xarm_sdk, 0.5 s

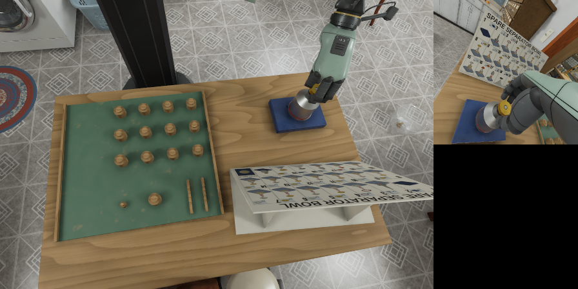R 496 544 164, 0 0 -100, 92 -39 0, 42, tips 19 26 148, 31 86 150, 8 87 150, -13 50 72. Base. Camera 821 172 707, -34 11 -94, 15 99 6
arm.set_servo_cartesian([495.5, 544.3, 164.3, 180.0, 0.0, 66.9])
arm.set_gripper_position(307)
arm.move_thumb(18.5, 25.9, 148.5)
arm.move_index(30.8, 86.3, 150.2)
arm.move_middle(7.7, 86.8, 149.5)
arm.move_ring(-13.3, 49.8, 72.2)
base.move(0.0, 0.0, 0.0)

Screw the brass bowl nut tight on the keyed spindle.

arm.set_servo_cartesian([495.3, 543.7, 163.7, 179.9, -0.1, 110.1])
arm.set_gripper_position(311)
arm.move_thumb(18.9, 25.0, 148.5)
arm.move_index(30.8, 86.9, 150.2)
arm.move_middle(7.7, 86.7, 150.0)
arm.move_ring(-13.3, 48.7, 80.0)
base.move(-0.1, 0.0, 0.0)
